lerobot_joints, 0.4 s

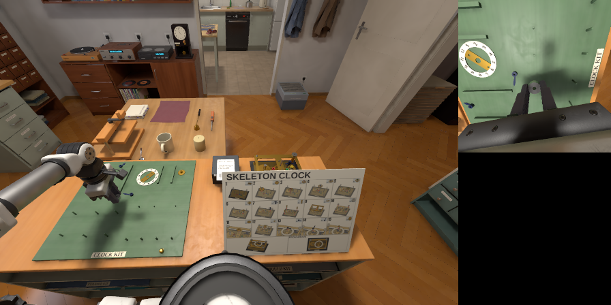R joints -93 102 107 94 78 73 82, 598 403 93, 1 -1 -100, -98 -20 0, 22. Torso joints 669. Base. Camera 251 -2 662, 70 -2 -71, -3 -100 0
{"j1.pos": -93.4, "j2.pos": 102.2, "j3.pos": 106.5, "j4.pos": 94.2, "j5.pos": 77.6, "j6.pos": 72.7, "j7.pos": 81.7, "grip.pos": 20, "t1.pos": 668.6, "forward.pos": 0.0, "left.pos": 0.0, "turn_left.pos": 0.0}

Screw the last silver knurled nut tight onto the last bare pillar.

{"j1.pos": -87.4, "j2.pos": 105.0, "j3.pos": 106.0, "j4.pos": 103.5, "j5.pos": 77.7, "j6.pos": 70.8, "j7.pos": 56.2, "grip.pos": 0, "t1.pos": 668.6, "forward.pos": 0.0, "left.pos": -0.1, "turn_left.pos": 0.0}
